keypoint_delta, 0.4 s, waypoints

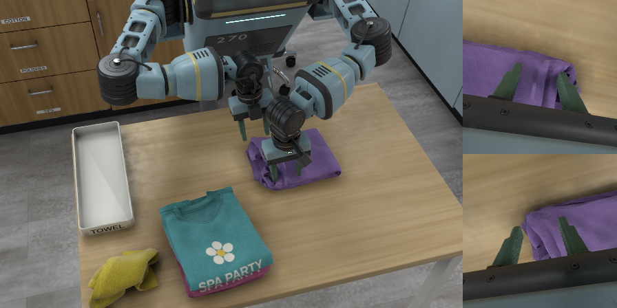R 74 991 956, 15 98 -12, 96 -11 25, 54. L 152 1006 825, 10 99 -1, -97 10 -23, 54. Base. Camera 1828, 1 75 66, 100 -1 0

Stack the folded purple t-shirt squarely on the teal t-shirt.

R494518499501501500501501500 L471508493 B500500500
